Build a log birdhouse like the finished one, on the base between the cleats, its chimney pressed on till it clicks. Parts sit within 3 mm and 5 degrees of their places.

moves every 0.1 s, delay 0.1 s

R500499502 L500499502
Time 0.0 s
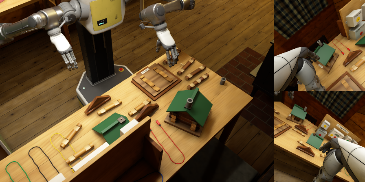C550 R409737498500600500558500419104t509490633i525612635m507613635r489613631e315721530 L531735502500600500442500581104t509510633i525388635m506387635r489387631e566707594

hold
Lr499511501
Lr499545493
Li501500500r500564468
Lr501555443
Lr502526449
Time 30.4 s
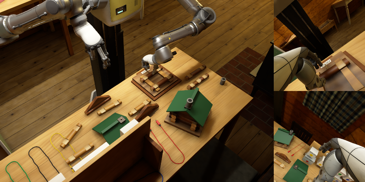C550 R457682445500600500568500426104t509490633i526612635m507613635r489543571e360666465 L517779524500600500568500427036t514476634i526423635m507423635r489457571e590717564

L549476510
L552481511501501500500e525473525
L552485511501501500500e522474525
L552486510
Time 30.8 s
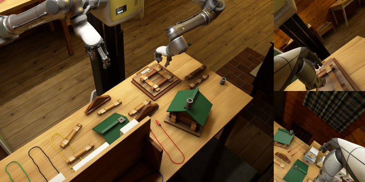C550 R457682445500600500568500426104t509490633i526612635m507613635r489543571e360666465 L537768528500600500567500426036t514476634i526423635m507423635r489457571e602706574

L553488511501501500500
L553490511500502500500
L554492511
L554493511500501499500
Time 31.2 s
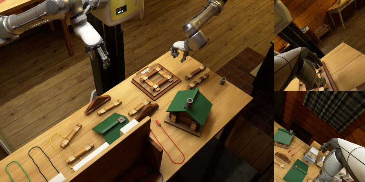C550 R457682445500600500568500426104t509490633i526612635m507613635r489543571e360667465 L559763532499600500566501425036t514476634i526423635m507423635r489457571e609697587

L553495511500501499500
L551497511
L541501509500501499500
L529504507
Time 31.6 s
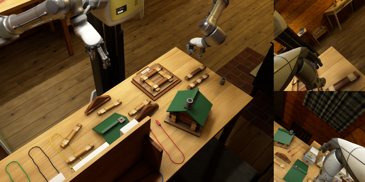C550 R457682445500600500568500426104t509490633i526612635m507613635r489543571e360667465 L580761536499600500565501424036t514476634i526423635m507423635r489457571e612691596

L515503504
L505501502
hold
hold
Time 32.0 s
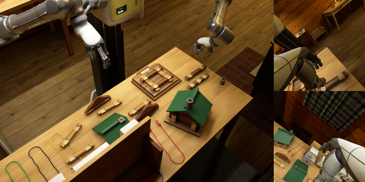C550 R457682445500600500568500426104t509490633i526612635m507613635r489543571e360667465 L591762538499600500564500423036t514476634i526423635m507423635r489457571e613691599

R497506499500504500500t500501500i500499500m500499500
R494513495500508500500t500503501i500498501m500498500
R491522491501512500500t500503501m500499500
R489529487501516500500t500509502i500496501m500496500r500500499
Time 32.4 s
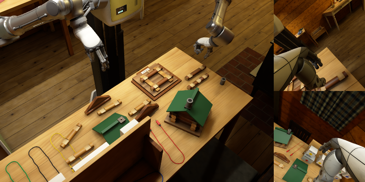C550 R456685443500600501563500422104t509491633i526611635m507612635r489543571e359669466 L591762538500600500564500423036t514476634i526423635m507423635r489457571e613691599

R487532485501518500500t500501500i500499500m500499500r500501500
R486533485501518501500t500503500i500496500m500496500r500500501
R486533485501519501500t500501499i500497499m500495500r500500501
R486534485501519500500i500496500
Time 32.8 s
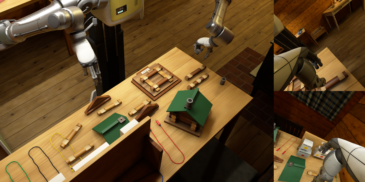C550 R450699436500600503541503409097t510495634i526608636m507609635r489544571e357675468 L591762538500600500564500423036t514476634i526423635m507423635r489457571e613691599

R486533485501519500500t500503500i500496500m500495500
R487532486501519500500t501503500i500495500m500495500
R490529489500519499500t501504500m500495500
R493526492499519499500i500496500m500495500
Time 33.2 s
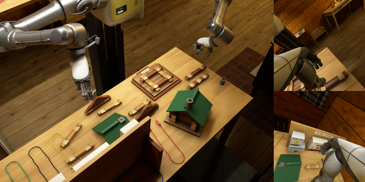C550 R444715429502600506513505401087t510499634i526602636m506603635r489544572e356678470 L591762538500600500564500423036t514476634i526423635m507423635r489457571e613691599

R497521496497519499500t501503500i500496500m500495500
R500517499496519499500t501504500i500495500m500495500
R502514501496519500500i500496500
R504512503496518500500t501504500i500496500m500496500e518501481
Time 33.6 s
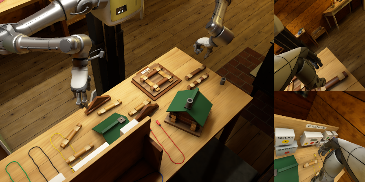C550 R443725426505600502484503401077t511504634i526596636m506596635r489544572e358679467 L591762538500600500564500423036t514476634i526423635m507423635r489457571e613691599

R505510504495518500500t501504500e522498479
R506509506494518500500t501504500i500496500m500496500e524502478
R508507507494518500500t501504500e528510477
R510506509495517501500t500506500i500497500m500497500r500500499e533511475
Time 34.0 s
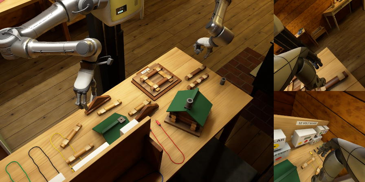C550 R445730427504600493457495410068t512508634i526592636m506592635r489544572e367678459 L591762538500600500564500423036t514476634i526423635m507423635r489457571e613691598

R511505509495515502500t500501500i500499500m500499500e535493473 Le500498496
R510503508496513502500t500502500i500499500m500498500e537472474
R508502507496512502500t500507500i500496500m500496500r500500499e538464475
R508502508497512502500t500501500i500498500m500498500r500500501e539465478 Le500501499
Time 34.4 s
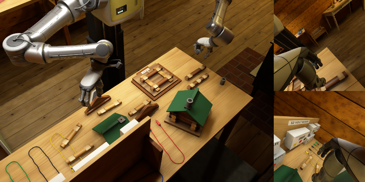C550 R449733429500599484437488423062t512512634i525590636m506590635r489544571e381675448 L591762538500600500564500423036t514476634i526423635m507423635r489457571e613690598

R508501508497512502500t500503500i500498500m500498500r500500501e542467480
R509501508497512502500i500499500m501499500e545473483
R511502510496514503500t500504500i500498500m500498500r500500499e552475483
R513501511495516505500t500501500i500499500m500499500r500500499e562479485
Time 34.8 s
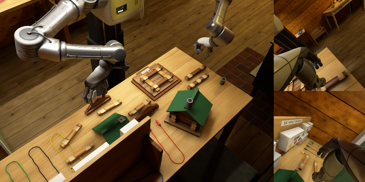C550 R453734432494597478425482437056t513515634i525587636m506587635r489544572e399660440 L591762538500600500564500423036t514476634i526423635m507423635r489457571e613689598

R515500511495518506500t500502500i500499500m500498500e564482488
R516501512495518506500t500508499i500496499m500496499r500500499e560488492
R516501513495518506500t500502500i500497500m500497500r500500501e554493495
R515502513496518505500t500505500i500497500m500497500r499500500e550498499
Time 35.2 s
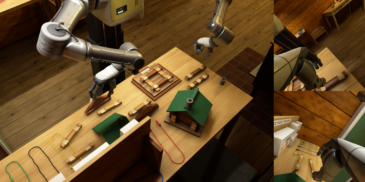C550 R459735436481594473413471460050t513519634i525585635m507584635r489544571e424652435 L591762538500600500564500423036t514476634i526423635m507423635r489457571e613690598

R514504513497517505500t500498500i500500501m500500501r500500501e542502500
R513505513498517506500t500501500i500499500m500499500e538505501
R513505513498518506500t500507499i500496499m500496499r500500499e537503503
R512506513497518505500t500502500i500496500m500497500r500500501e538500506
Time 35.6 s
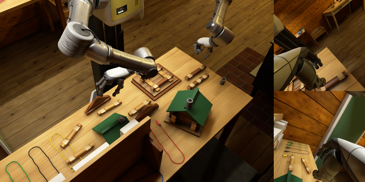C550 R464736441467591474409463483045t514521634i525583636m507582636r489543571e443652435 L591762538500600500564500423036t514476634i526423635m507423635r489457571e613689598

R510508513497518505500t500502500i500498500m500498500r500500499e533499506
R509508514498518504500t500506499i500496500m500496499r500500498e531501507
R508510515499518503500t500499500i500498500m500498500r501500500e527501507
R505512515498518503500t500502500i500498500m500498500r500500501e521508505
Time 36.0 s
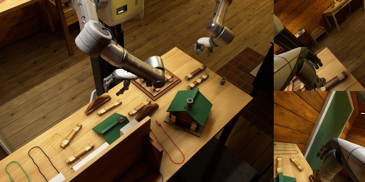C550 R469739447452586482412454514037t514525634i525579635m507579635r489544570e458652437 L591762538500600500564500423036t514476634i526423635m507423635r489457571e613689599

R502515516498519502500t499497501m500500501
R499518517497519501500t500501500i500499500
R494523518496518499500t500499500
R490527520495517498500
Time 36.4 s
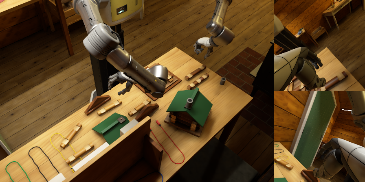C550 R471745454446584492421452537035t514526634i525577635m507577635r489544571e463658438 L591762538500600500564500423036t514476634i526423635m507423635r489457571e613689599

R486530522494517498500
R485532523493517497500
R486536521493516497500
R488538517495514498500e494526499
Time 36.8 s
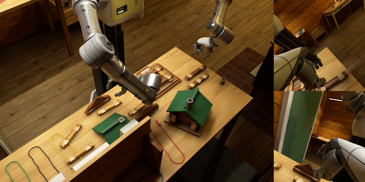C550 R466759464446584499434459563035t514525634i525576635m507577635r489544571e457667436 L591762538500600500564500423036t514476634i526423635m507423635r489457571e613689599

R492538511497509499500
R495535506498504499500e498530502
R498528503499502499500e494530502
R499520502e499523503
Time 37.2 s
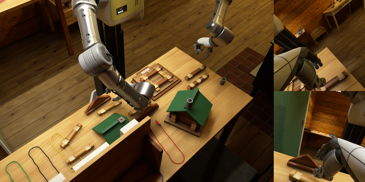C550 R462776469447585502444464574035t514525634i525576635m507577635r489544571e455679436 L591762538500600500564500423036t514476634i526423635m507423635r489457571e613690599

R499510501e501511502
R499503501
hold
hold
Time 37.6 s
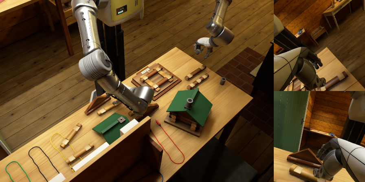C550 R462782470447585502445464575035t514525634i525576635m507577635r489544571e455685437 L591762538500600500564500423036t514476634i526423635m507423635r489457571e613690599

hold
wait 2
R499498501
hold
hold
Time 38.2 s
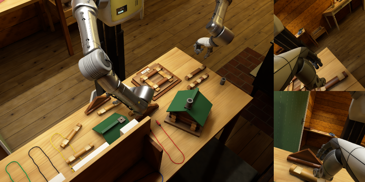C550 R462781470448585502444464575035t514525634i525576635m507577635r489544571e454685437 L591762538500600500564500423036t514476634i526423635m507423635r489457571e613690599

hold
R499508499
R499515498500499500500
R500515499
R500513500m500499500
